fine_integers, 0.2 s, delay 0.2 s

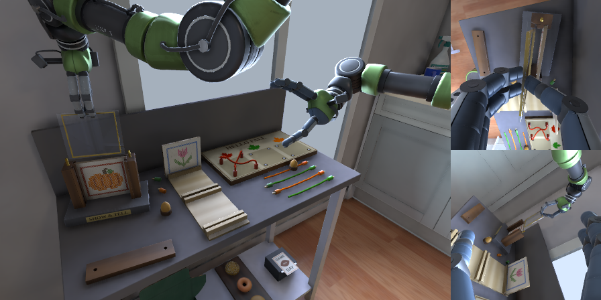R 380 200 297, -8 100 -1, 47 5 88, 126, tips 0 -75 146, 12 74 147, -12 74 147. L 510 654 300, -12 3 -99, 99 1 -12, 0, tips 0 5 144, 12 -9 146, -12 -9 146. Base. Camera -149 507 518, 84 -25 -48, -29 -96 1
38046,20040,29686,-4065,-19485,-18872,12610,0,-7488,14558,1152,7366,14673,-1152,7366,14673,51030,65427,30040,-21288,-21532,940,0,0,499,14431,1151,-942,14595,-1152,-936,14619,0,0,0

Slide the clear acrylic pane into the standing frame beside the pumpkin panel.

38041,20021,29679,-4067,-19481,-18873,12610,0,-7483,14560,1151,7360,14675,-1152,7360,14675,51089,65141,27762,-21234,-21448,762,0,0,-2409,12520,1151,1584,13174,-1151,1752,13119,2,-9,0
